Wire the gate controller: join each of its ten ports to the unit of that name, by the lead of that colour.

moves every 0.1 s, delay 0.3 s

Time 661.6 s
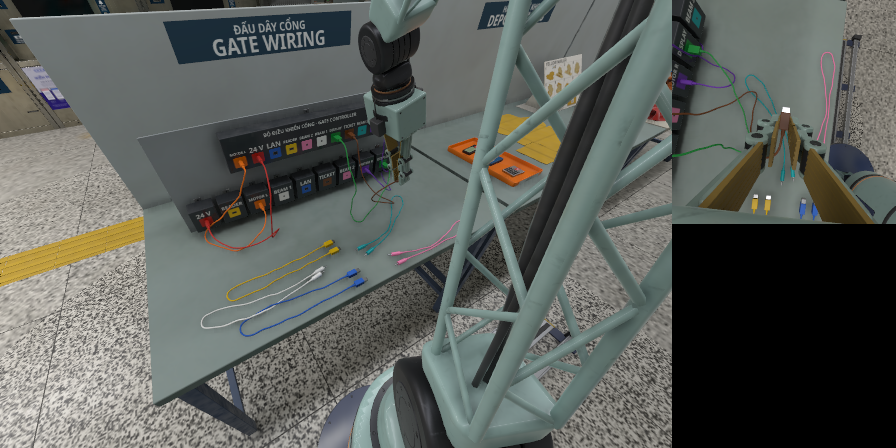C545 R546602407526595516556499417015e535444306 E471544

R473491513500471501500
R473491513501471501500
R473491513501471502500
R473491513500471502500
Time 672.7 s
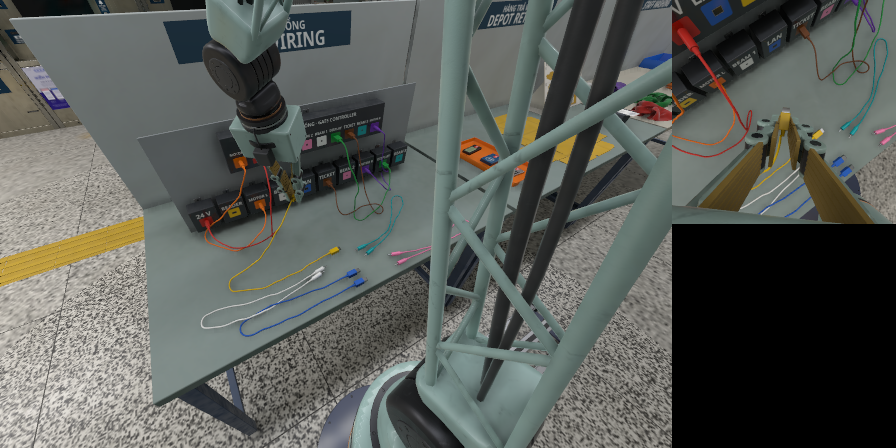C545 R469604389507596528598498482015e517443296 E471544

R441484491500472503500
R462505483500476503500
R486528476499481503500
R503547480500489503500
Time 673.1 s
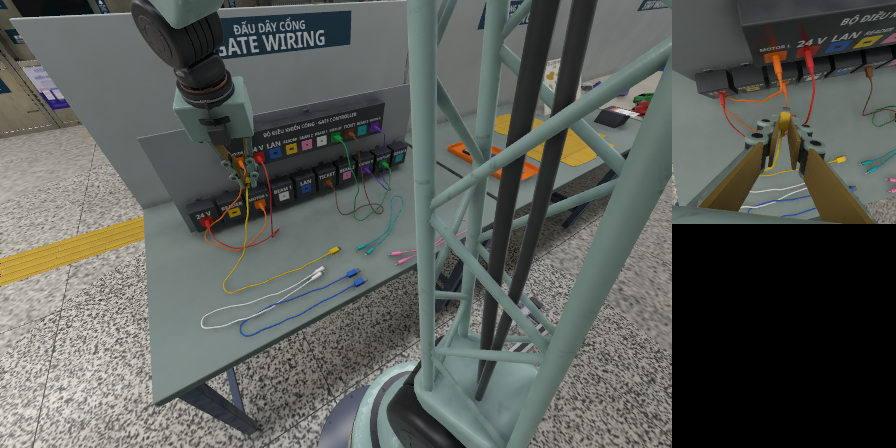C545 R439594390496596528597497524015e510444297 E471544

R511556488499496502500
R505560501
R496558511499500500500
R490556517
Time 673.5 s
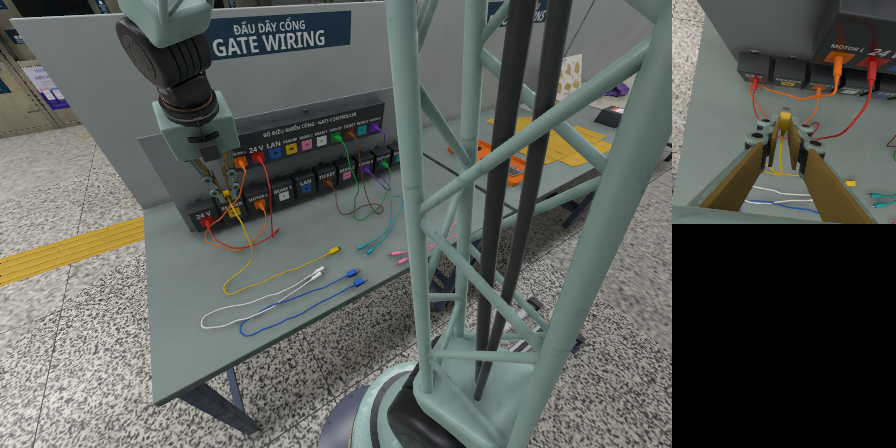C545 R430603382486595527587499549015e507445298 E471544

R489549519
R486530524
R483512529
R486501524
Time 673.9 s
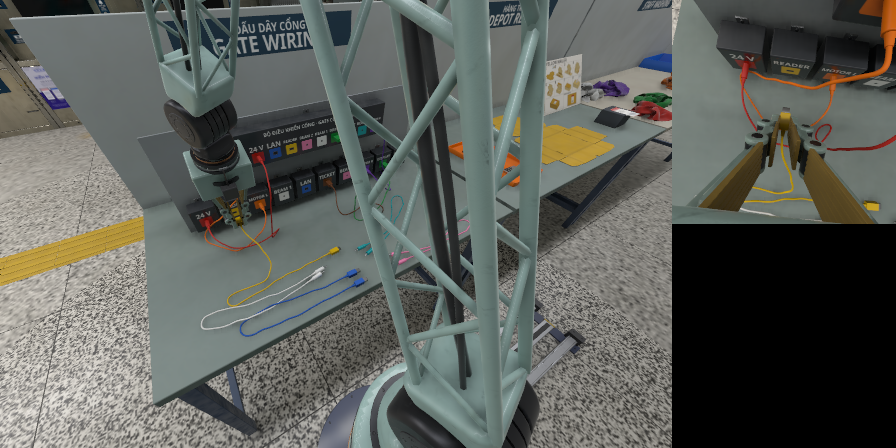C545 R430628385486596525587500549015e493453314 E471544

R489499518
R495498509
hold
hold
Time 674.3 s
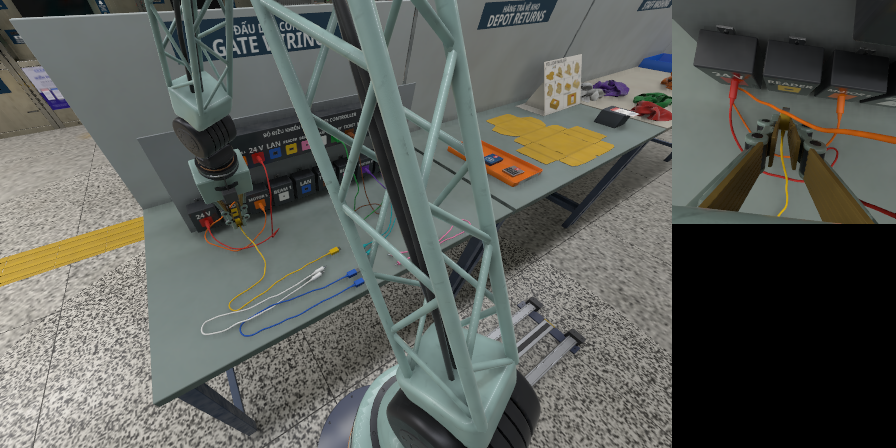C545 R424637395486596524587500550015e484460325 E471544

R500500500
hold
R498500503
R497500506
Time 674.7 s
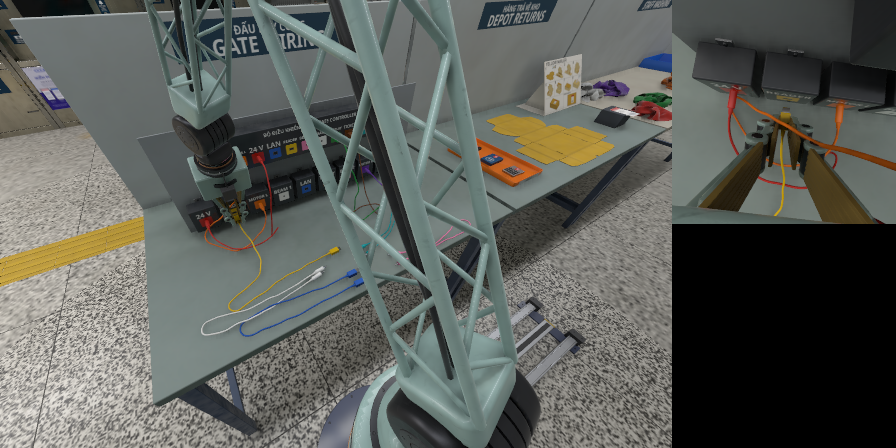C545 R423636398485596526587500549015e484461326 E471544

R496500507
R496499506
R497499506
R498500505
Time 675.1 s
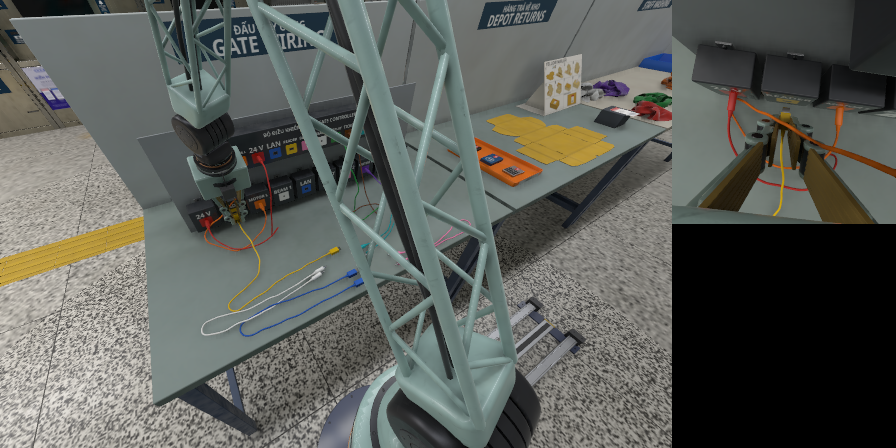C545 R422637399486596525587500549015e483461326 E471544

R497500505501500501500
R496500506
R496500507502500501500
R495500509
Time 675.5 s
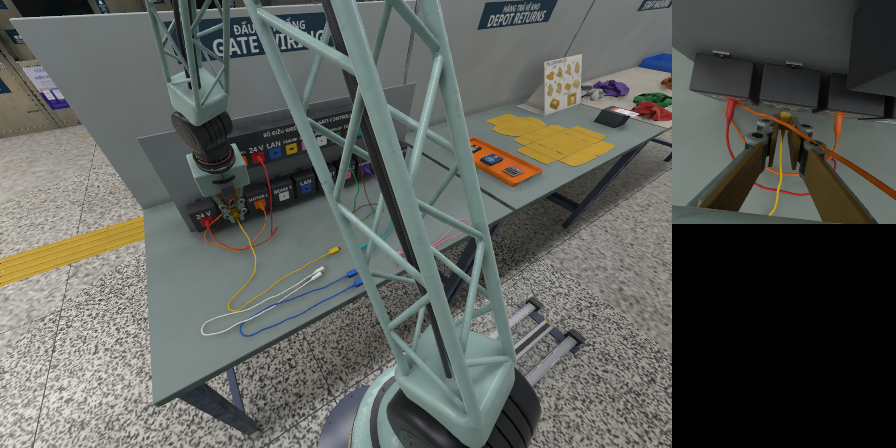C545 R421636401486596525587500550015e483462328 E471544

R494500510
R493500511
R495500509
R496500508503500502500
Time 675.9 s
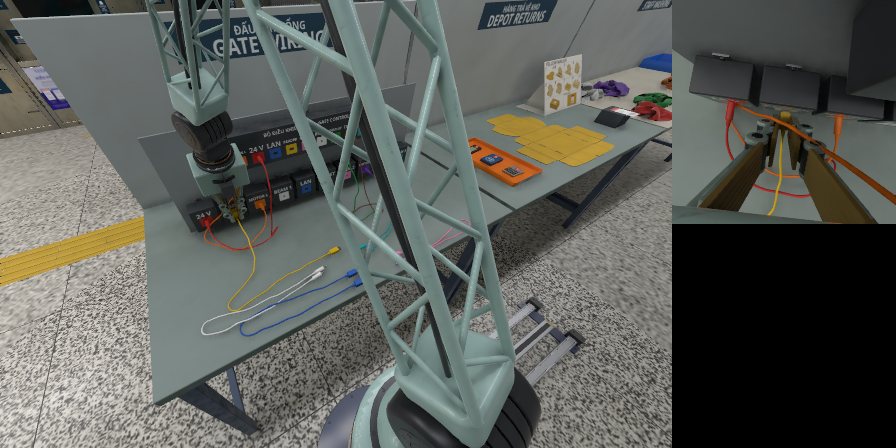C545 R420636403486596525587500550015e482463329 E471544

hold
R495500508
hold
R497500505
